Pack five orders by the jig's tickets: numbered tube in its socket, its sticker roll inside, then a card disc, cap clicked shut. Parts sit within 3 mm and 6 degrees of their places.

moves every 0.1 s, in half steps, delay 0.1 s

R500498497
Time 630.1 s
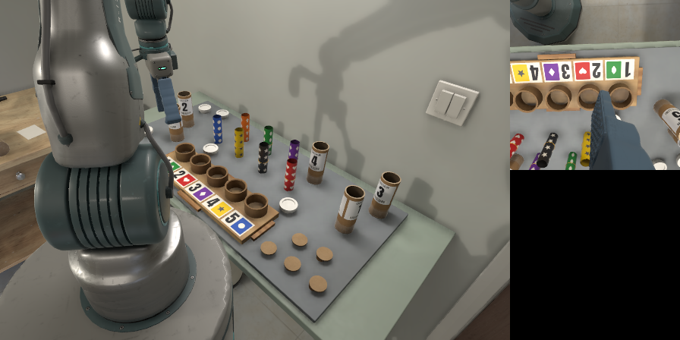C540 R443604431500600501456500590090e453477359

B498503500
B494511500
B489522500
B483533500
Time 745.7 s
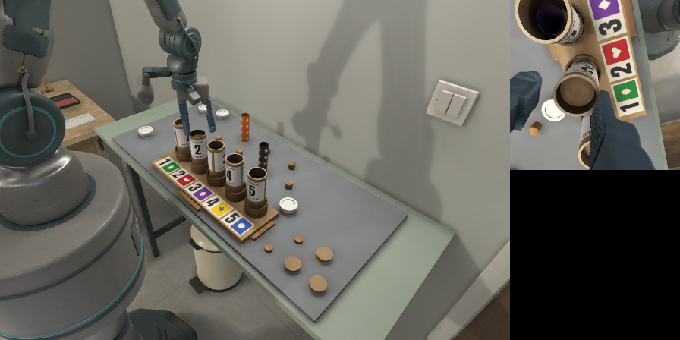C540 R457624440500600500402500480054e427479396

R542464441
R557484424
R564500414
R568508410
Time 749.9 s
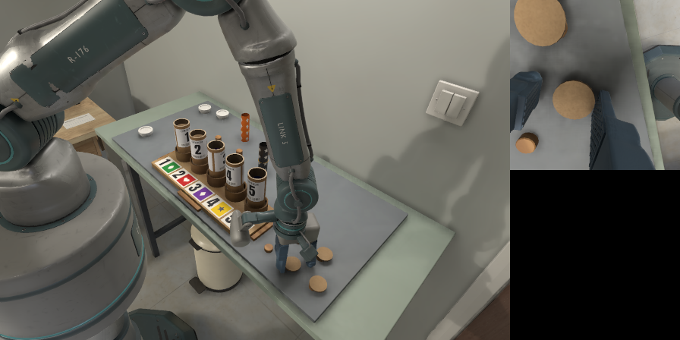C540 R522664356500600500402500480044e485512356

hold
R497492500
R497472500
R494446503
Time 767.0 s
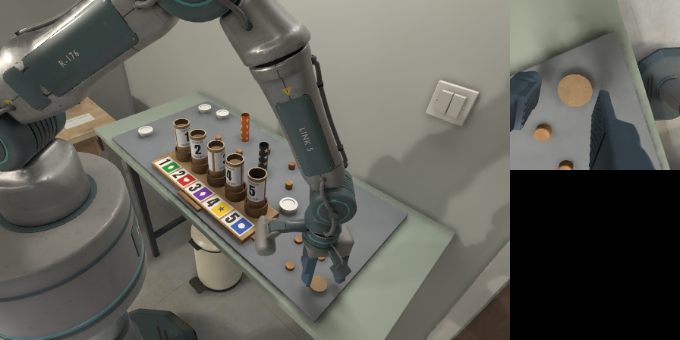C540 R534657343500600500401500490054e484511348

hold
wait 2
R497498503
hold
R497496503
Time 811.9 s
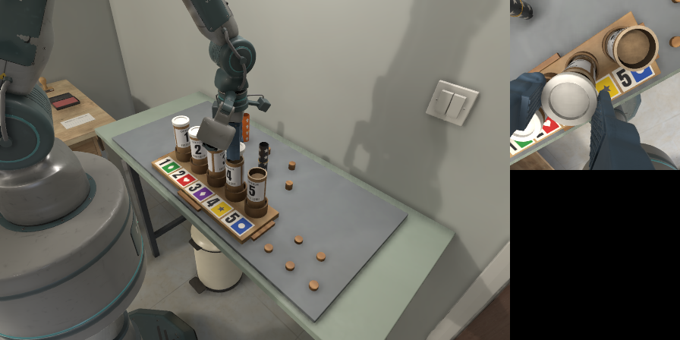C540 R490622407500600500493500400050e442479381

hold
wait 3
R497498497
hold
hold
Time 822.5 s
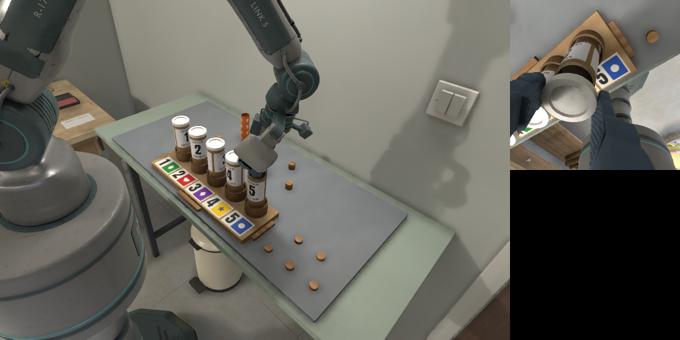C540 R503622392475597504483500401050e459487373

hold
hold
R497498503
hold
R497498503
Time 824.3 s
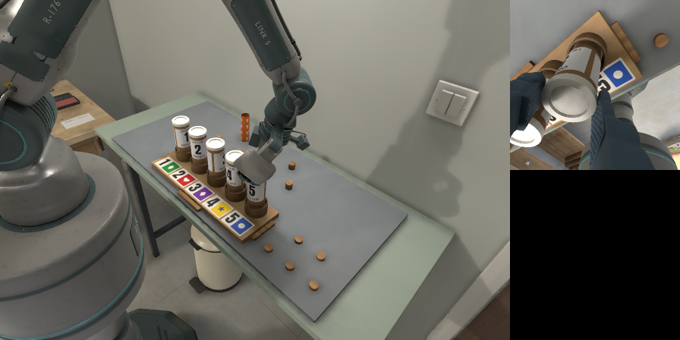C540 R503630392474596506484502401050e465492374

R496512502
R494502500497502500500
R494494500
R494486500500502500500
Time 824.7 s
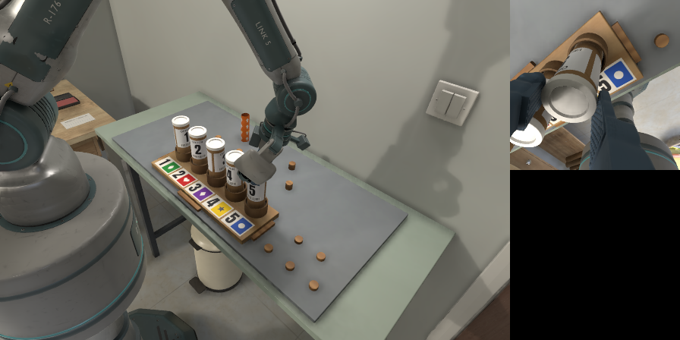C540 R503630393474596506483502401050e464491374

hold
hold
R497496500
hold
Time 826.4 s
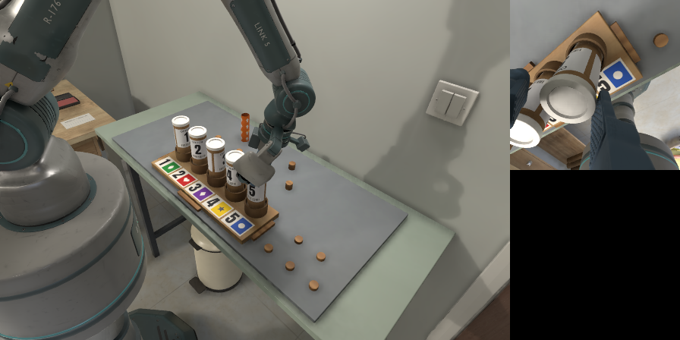C540 R503630392474596507483502402066e464491374

R496484499
R497460497
R493440493
R484430485
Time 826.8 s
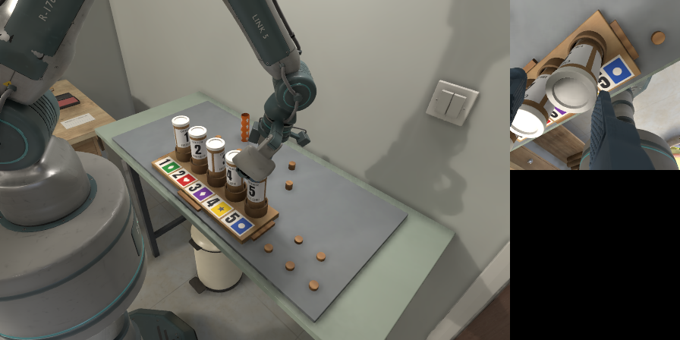C540 R502621391475596507483502402066e459487372

R469432474
R458440463
R455456461
R463470466
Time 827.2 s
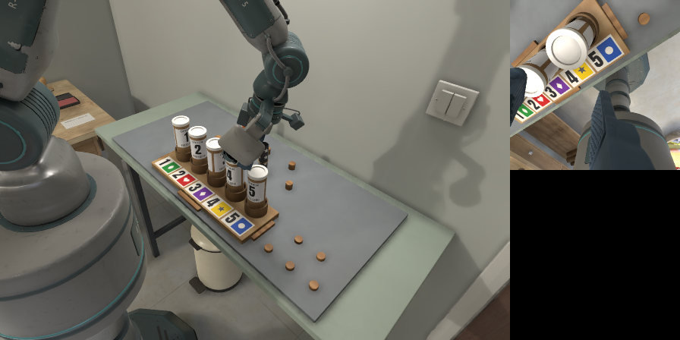C540 R495611384475597507483503402066e447479367

R475482480
R488492492
hold
hold
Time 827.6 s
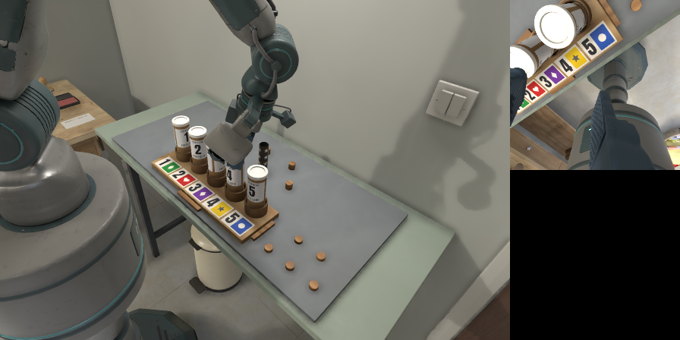C540 R492609382474596507483502402066e444478365

hold
hold
hold
hold
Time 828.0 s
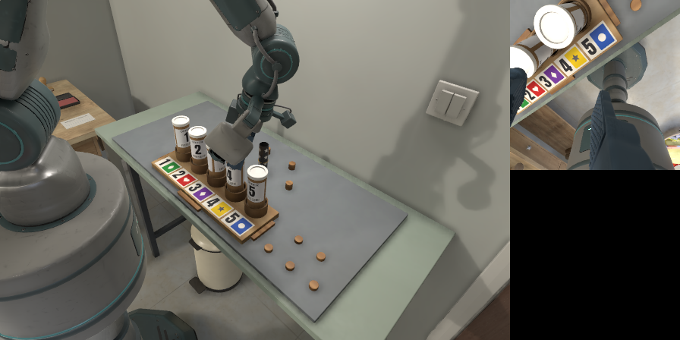C540 R492609382474596507483502402066e444478365

hold
hold
hold
hold
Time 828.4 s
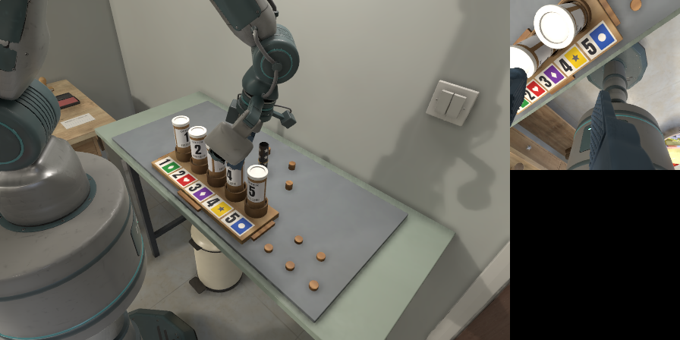C540 R492609382474596507483502402066e444478365

done
